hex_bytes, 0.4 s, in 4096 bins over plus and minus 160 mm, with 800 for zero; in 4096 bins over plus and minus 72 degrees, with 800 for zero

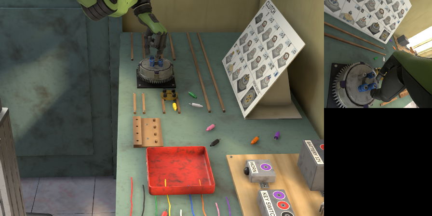R -12 705 1513, -15 96 -22, 83 0 -56, 12, tips 15 27 124, 15 66 125, 7 43 74, -10 40 66. Base. Camera 814, 2 53 85, 100 -3 0

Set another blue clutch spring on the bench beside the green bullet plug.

7ED8418FD8127EF89AE08800800800800800800800800800800800800800800800
